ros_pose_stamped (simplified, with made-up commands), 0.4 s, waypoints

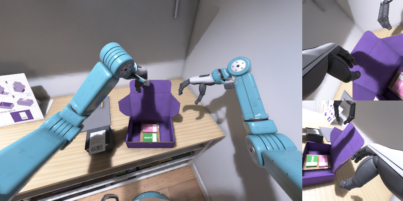R 521 -183 1047, -16 26 -95, 62 78 11, 72, tips 15 3 124, 21 90 126, 4 90 125. L 524 46 1103, 10 3 -99, -94 32 -9, 20, tips 15 -29 124, 21 -63 125, 4 -65 125. Base. Head 0 46. Camera 128 0 1428, 70 0 -72, 0 -100 0
right_pose: {position: {x: 0.5211, y: -0.1834, z: 1.0467}, orientation: {x: -0.317, y: -0.936, z: -0.099, w: 0.117}}
right_gripper: {position: 0.0717}
right_thumb: {thumb_x: 0.0149, thumb_y: 0.0034, thumb_z: 0.1243}
right_index: {index_x: 0.0210, index_y: 0.0902, index_z: 0.1257}
right_middle: {middle_x: 0.0040, middle_y: 0.0902, middle_z: 0.1251}
left_pose: {position: {x: 0.5243, y: 0.0460, z: 1.1026}, orientation: {x: -0.581, y: 0.812, z: -0.019, w: 0.051}}
left_gripper: {position: 0.0196}
left_thumb: {thumb_x: 0.0154, thumb_y: -0.0294, thumb_z: 0.1237}
left_index: {index_x: 0.0211, index_y: -0.0629, index_z: 0.1247}
left_middle: {middle_x: 0.0041, middle_y: -0.0652, middle_z: 0.1249}
base: {forward: 0.0000, left: 0.0000, turn_left: 0.000}
head: {pan: 0.000, tilt: 0.802}

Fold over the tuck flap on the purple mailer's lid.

right_pose: {position: {x: 0.5571, y: -0.1853, z: 1.0327}, orientation: {x: -0.311, y: -0.933, z: -0.100, w: 0.152}}
right_gripper: {position: 0.0716}
right_thumb: {thumb_x: 0.0151, thumb_y: 0.0042, thumb_z: 0.1243}
right_index: {index_x: 0.0210, index_y: 0.0905, index_z: 0.1256}
right_middle: {middle_x: 0.0041, middle_y: 0.0906, middle_z: 0.1251}
left_pose: {position: {x: 0.5443, y: 0.0260, z: 1.1226}, orientation: {x: -0.685, y: 0.729, z: 0.004, w: 0.003}}
left_gripper: {position: 0.0244}
left_thumb: {thumb_x: 0.0149, thumb_y: -0.0267, thumb_z: 0.1243}
left_index: {index_x: 0.0211, index_y: -0.0659, index_z: 0.1254}
left_middle: {middle_x: 0.0041, middle_y: -0.0650, middle_z: 0.1248}
base: {forward: 0.0000, left: 0.0004, turn_left: 0.000}
head: {pan: 0.005, tilt: 0.805}
